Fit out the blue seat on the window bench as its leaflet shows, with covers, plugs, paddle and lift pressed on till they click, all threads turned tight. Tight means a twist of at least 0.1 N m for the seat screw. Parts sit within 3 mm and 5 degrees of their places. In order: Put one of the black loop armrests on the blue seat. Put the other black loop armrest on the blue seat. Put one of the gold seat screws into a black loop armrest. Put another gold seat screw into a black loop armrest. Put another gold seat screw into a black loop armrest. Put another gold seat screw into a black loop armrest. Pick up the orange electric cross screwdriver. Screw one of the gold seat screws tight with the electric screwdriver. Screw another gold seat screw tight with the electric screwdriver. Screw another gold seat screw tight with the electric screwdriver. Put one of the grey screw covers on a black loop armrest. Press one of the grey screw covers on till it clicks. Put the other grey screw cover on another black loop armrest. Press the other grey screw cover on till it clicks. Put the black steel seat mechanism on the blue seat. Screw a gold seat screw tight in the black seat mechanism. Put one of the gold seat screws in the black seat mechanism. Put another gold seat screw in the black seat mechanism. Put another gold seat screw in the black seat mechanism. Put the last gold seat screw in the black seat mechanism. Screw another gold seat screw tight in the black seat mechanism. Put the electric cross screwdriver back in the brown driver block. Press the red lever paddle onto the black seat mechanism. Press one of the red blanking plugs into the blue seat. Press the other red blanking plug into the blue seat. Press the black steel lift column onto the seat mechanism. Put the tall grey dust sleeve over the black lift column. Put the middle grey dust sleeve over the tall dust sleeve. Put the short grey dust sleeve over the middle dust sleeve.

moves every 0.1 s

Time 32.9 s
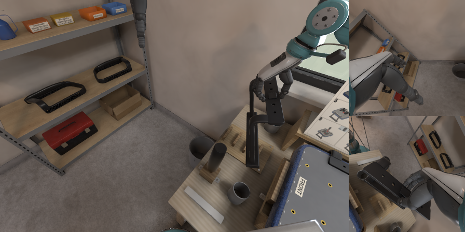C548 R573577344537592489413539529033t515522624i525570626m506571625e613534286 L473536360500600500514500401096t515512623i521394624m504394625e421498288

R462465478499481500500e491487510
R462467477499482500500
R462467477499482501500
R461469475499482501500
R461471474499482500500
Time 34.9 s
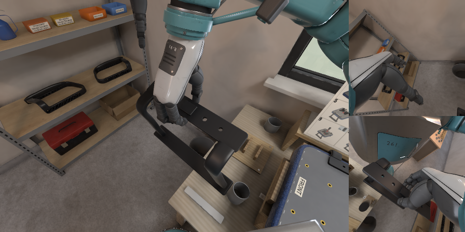C548 R501551305528592527433539437033t515522624i526570626m506571625e569519312 L473536360500600500514500401096t515512623i521394624m504394625e421498288

B499499500
B495495498
Rt507542482 B486487494
R502498498500500500500 B476478490
Re500496499 B468470487
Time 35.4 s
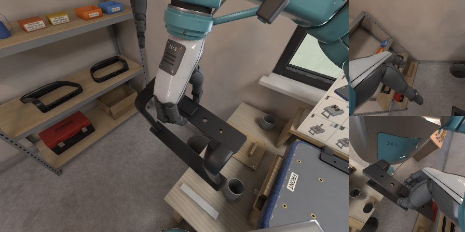C548 R502552305528592527433539437033t517522624i526570626m506571625e570519312 L474537360500600500514500401096t515512623i521394624m504394625e422498288

B461464485
B457460483
B456458483
B457459483
B459463484
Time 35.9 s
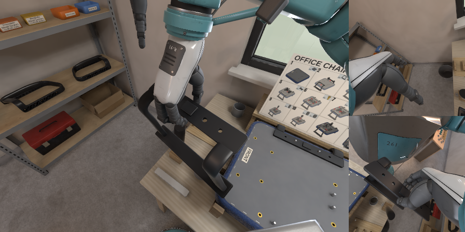C548 R501552305528592527433539437033t517522624i526570626m506570625e569518312 L473536360500600500514500401096t515512623i521394624m504394625e420498289

B465468486
B473474489
Rt504542482i495473490 B482483492
B491492496
B496495499
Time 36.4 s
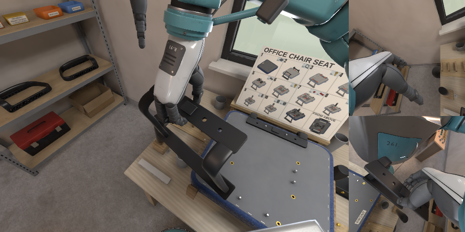C548 R501552305528592527433539437033t517522624i525570626m506570625e568518313 L473536360499600500514500401096t515512623i521394624m504394625e420498289

B492490499
B483481497
B475471496
B468463495
B463458494
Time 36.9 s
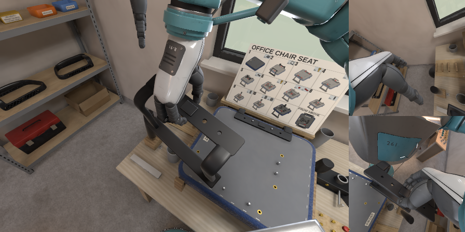C548 R501552305528592527433539437033t517522624i524570626m506570625e569518312 L473536360500600500513500401096t515512623i521394624m504394625e421498288

B460455493
B459453492
B459453493
B461455493
B465459494
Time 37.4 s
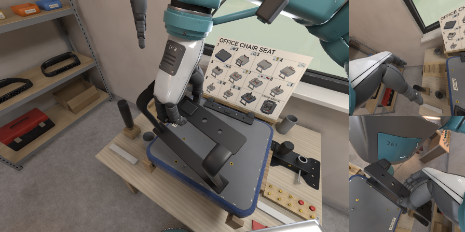C548 R501552305528592527433539437033t517522624i524570626m506570625e569518312 L473536360500600500514500401096t515512623i521394624m504394625e420498289

B470465495
B476473496
B483481497
B492490498
hold
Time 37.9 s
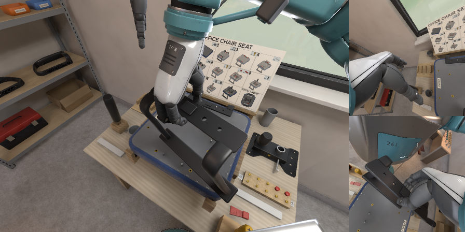C548 R501551305528592527433539437033t517522624i524570625m506570625e568518313 L473536360499600500514500401096t515512623i521394624m504394625e420498289

Rt503542482
hold
hold
hold
hold
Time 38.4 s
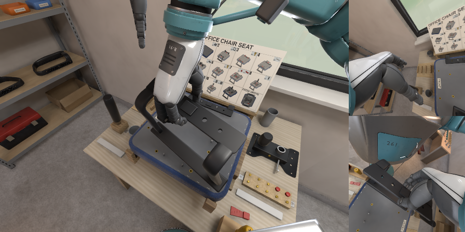C548 R501552305528592527433539437033t515522624i524570625m506571625e569518312 L473536360500600500514500401096t515512623i521394624m504394625e420498289

hold
hold
hold
R488500493500496500500
R475502487500492500500
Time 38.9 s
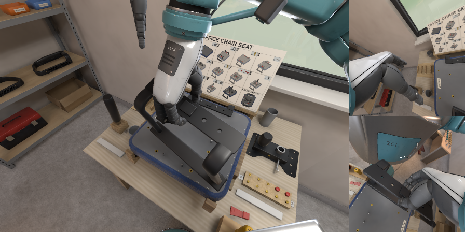C548 R500552304528592527434539436033t515522624i524570625m506571625e567518312 L473536360500600500514500401096t515512623i521394624m504394625e420498288

R463507481500487500500
R459513479500485500500
R466527483500487500500
R478540489500490501500e480519503
R491550495500494501500e495526504
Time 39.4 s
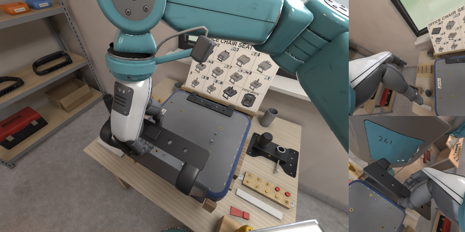C548 R483564296521592533450539423033t515522624i524570625m506571625e550523315 L473537360500600500514500401096t515512623i521394624m504394625e421498289

R498553498e502529504
R500554499e503530503
R501554501e506530502
R503549504498500501500e508529500
R506548506496500502500t507542482e513530499
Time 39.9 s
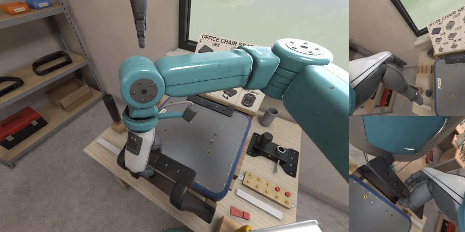C548 R482592296520592532452538421033t514522624i524569625m506571625e551539316 L473536360500600500514500401096t515512623i521394624m504394625e421498288

R508543511495500504500e518529498
R510537515494500505500e521527497
R510533517492500505500e522525495
R511531518491500505500t503543482m500482494e520524494
R512526519490500506500e519521493
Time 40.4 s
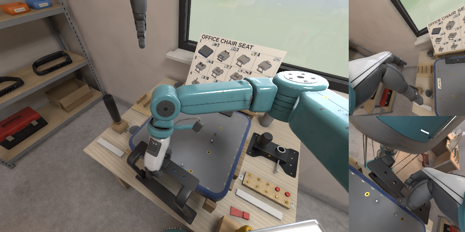C548 R487613304512597521449524418033t519521624i524569626m506569624e561553314 L473536360500600500514500401096t515512623i521394624m504394625e421498288

R513520519489500507500e517519493
R513514520488500507500e514516493
R511510518488500507500e510514494
R509507515490500506500t502542482e505510496
R506504511492500505500e503507497
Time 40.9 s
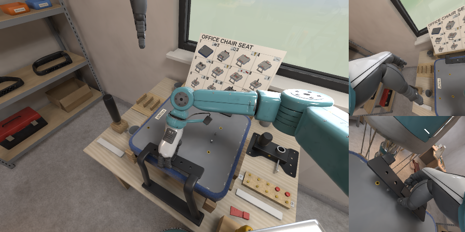C548 R492621313500600502447502415033t516522624i525569626m506570625e567562310 L473537360500600500514500401096t515512623i521394624m504394625e421498288

R504501505
R501499501
hold
R500498500498500500500
hold
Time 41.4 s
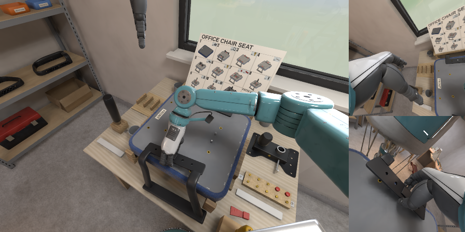C548 R493622314498600498447497415033t514522624i525569626m506571625e567563310 L473536360500600500514500401096t515512623i521394624m504394625e421498288

hold
R499500500499500502500
R499502501500499504500
R500504501
R500506500
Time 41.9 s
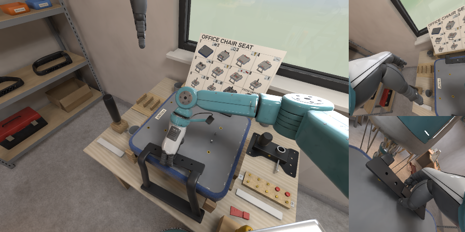C548 R493623314494600499448496415033t514522624i525569626m506571625e568564309 L473537360500600500514500401096t515512623i521394624m504394625e421498288

R500506500t506542483m499480492
R500506499
R500505500
R500503500
R500502500
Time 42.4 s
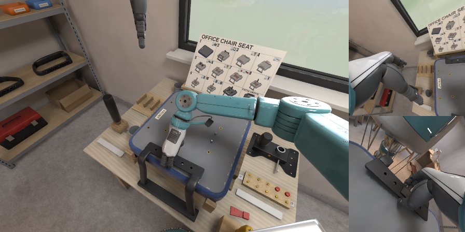C548 R493626314494600499448496415033t516522624i525569626m506570625e568565309 L473536360500600500514500401096t515512623i521394624m504394625e421498289

hold
R500501500498500500500
hold
hold
R500498500499500500500
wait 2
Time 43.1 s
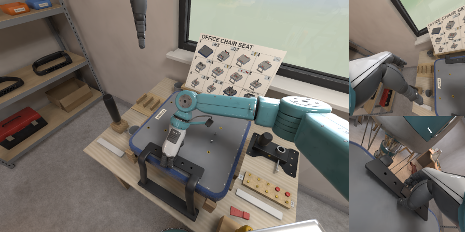C548 R493626314495600500448497415033t516522624i525569626m506570625e568565309 L473537360500600500514500401096t515512623i521394624m504394625e421498289

hold
hold
Rt505542483i496473489m500481493
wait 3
R501500499500500500500t504535488i495478492m498485495
Rt501514497i498491498m499494499
R500500500t500499500i501500500m501500500
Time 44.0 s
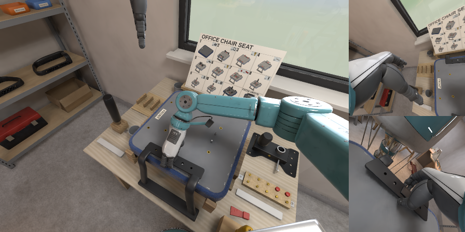C548 R493626314495600501448498415034t516521624i525570626m507570625e568565309 L473536360500600500514500401096t515512623i521394624m504394625e421498289

Rt500499500i501501500m501501500
Rt500499500i500501500m500501499
Rt500499499i500501499m500502499
Rt500495499i500504499m500504499
Rt499493500i499508499m499508500
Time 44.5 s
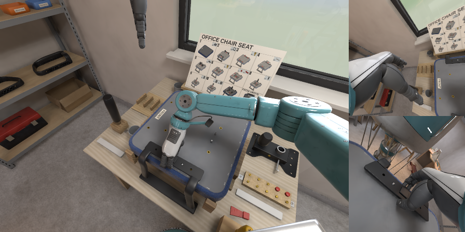C548 R493626314494600500448497415041t516518624i526573625m508574625e568565309 L473537360500600500514500401096t515512623i521394624m504394625e421498289

Rt499496501i498506500m499506501
Rt499500500i499502500m499502500
Rt500502500m500499500
R500495499499500500500i500499500
R499490498t500501500m500499500
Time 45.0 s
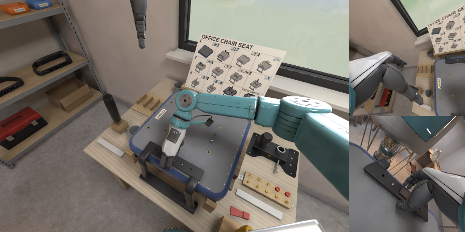C548 R493625314494600499448496415049t515515624i524578625m507579625e568565309 L473537360500600500514500401096t515512623i521394624m504394625e421498289

R496489494
R493491489
R492496488
R493500489
R495506492
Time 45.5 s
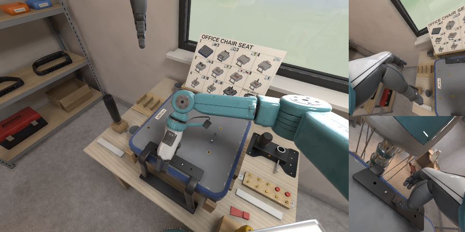C548 R490622309494600499448496415049t515514624i524578625m507578625e567564309 L473536360500600500514500401096t515512623i521394624m504394625e421498289

R498510496
R500512498
R500512499t500505500
hold
Rt500506500
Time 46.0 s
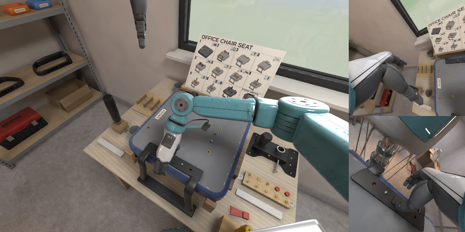C548 R489624309495600501448498415052t515511624i524578625m507578625e567565309 L473536360500600500514500401096t515512623i521394624m504394625e420498289

Rt500507500
Rt500508500
hold
R500504499t500509501
R500492499
R500481499t500510500
R500473499t500505500e504486505
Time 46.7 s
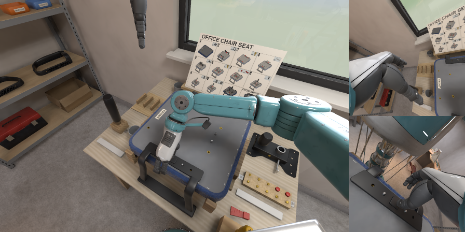C548 R489620308495600499448497415044t515520625i524578625m507578625e568564309 L473537360500600500514500401096t515512623i521394624m504394625e421498288

R501475500t500497499
R500487500t500495500
hold
R500500500
Rt500499500
Rt500499500
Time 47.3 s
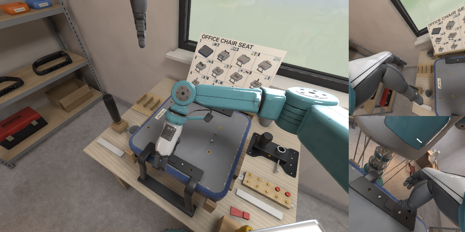C548 R489613308494600499448496415047t515516625i524578625m507578625e568560311 L473536360500600500514500401096t515512623i521394624m504394625e421498288

Re499511496
Re497522491
Re496528489
Re494528488
Re492528487
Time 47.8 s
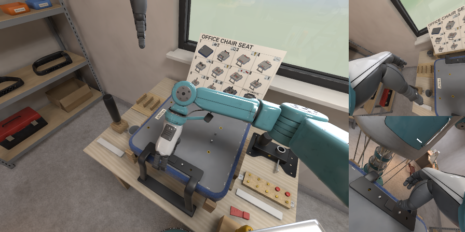C548 R489613308494600498448496415048t515516625i524578625m507578625e567571306 L473536360500600500514500401096t515512623i521394624m504394625e421498289

Re490526486
Re488526485
Re490519488
hold
hold
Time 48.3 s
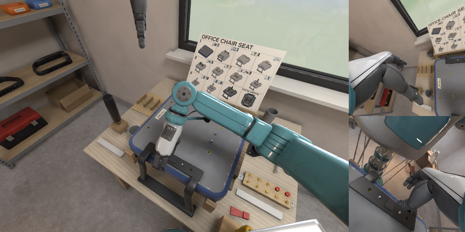C548 R489613308494600498448496415048t515516625i524578625m507578625e562581300 L473536360500600500514500401096t515512623i521394624m504394625e421498289

hold
R504490498497503502500t500505500i499496500m500496500
R509479496494506504500t500510500i499490500m500490500
R516470493491510506500t500512500i500488500m500489500
R523467492489512508500t500508500
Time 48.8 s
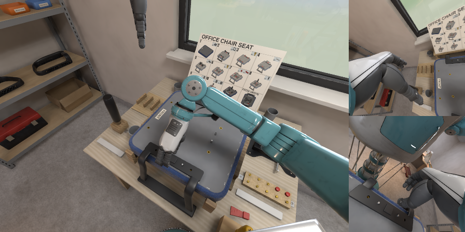C548 R493606307489599492441487420030t515524625i524569625m507570625e568581299 L473537360500600500514500401096t515512623i521394624m504394625e421498289

R532470492488513509500t501510498i500495499m499496499
R540476493489514509500t500501500i500499500m500499500
R548486494490515508500t500504499i499498500m500498500
R554497496491515508500t501518494i499491498m500491497
R556507498492515508500t500500501i500498500m500497500
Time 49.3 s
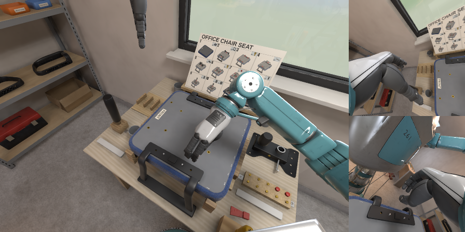C548 R514595303469593480427464442012t516535623i523562625m506563624e593583285 L473537360500600500513500401096t515512623i521394624m504394625e421498289

R555514499494515508500t501508498i500496499m500496499
R554520500496516506500t499491503i501503501m500503502
R553523500497516505500
R551526500497515504500
R549528500498515502500
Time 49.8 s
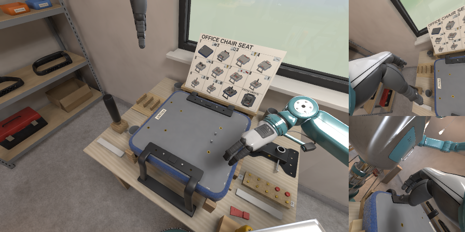C548 R541605302453587485419451467016t515532624i524562625m506563625e615576259 L473536360500600500513500401096t515512623i521394624m504394625e421498289

R548530500499516500500
R547530499499516499500
R546531498500515498500e510488473
R546532498500515497500
R545533498500516495500
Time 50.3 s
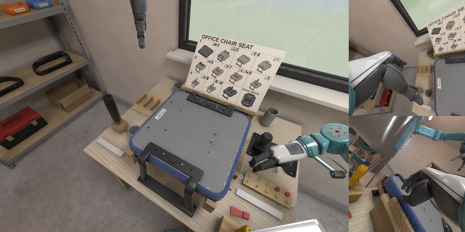C548 R566621302451587498413451492017t515531625i524563625m506563625e621570243 L473536360500600500514500401096t515512623i521394624m504394625e421498289

R544534498499516493500
R543534497499515491500
R542534496499515490500e500499486
R541534495498516489500e500498487
R540533494497516488500e500499490
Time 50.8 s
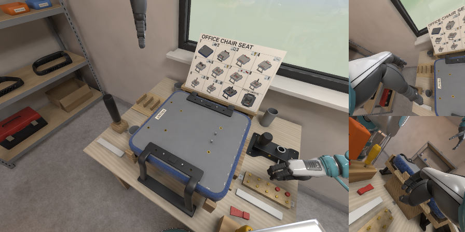C548 R590639301466594508408465519017t515531625i524563625m506563625e621570234 L473536360500600500514500401096t515512623i521394624m504394625e421498288

R538531492496515488500
R536530490495514487500
R533528487495513487500
R530526485494513486500
R526526482494512487500
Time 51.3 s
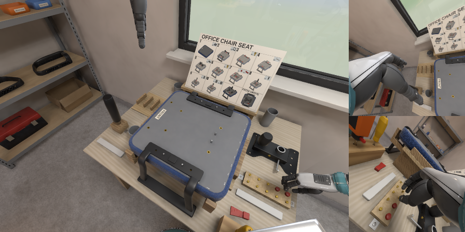C548 R609655294490599505411489545017t515531625i524563625m506563625e621570229 L473536360500600500514500401096t515512623i521394624m504394625e421498289

R521526483495510489500
R512523488496506494500
R504518496e497507505
R500510500
hold
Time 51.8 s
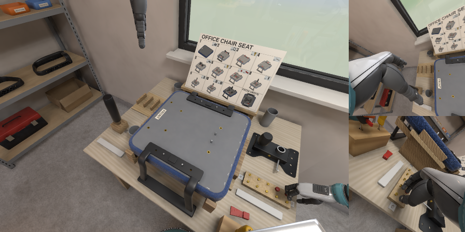C548 R615665289500600500415500553017t515531625i524563625m506563625e619572229 L473537360500600500514500401096t515512623i521394624m504394625e421498288

hold
R500500500
hold
R499504500
R496509498
R495514498501499499500
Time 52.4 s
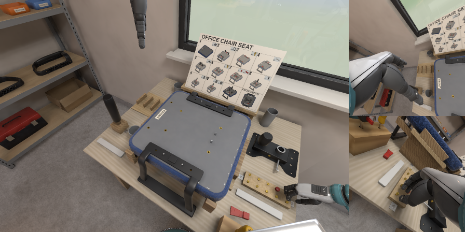C548 R615667289500600500415500553017t515531625i524563625m506563625e619573229 L473537360500600500514500401096t515512623i521394624m504394625e421498289

R497517499
R499516499500500500500
R499512500
R499508500
R500505500
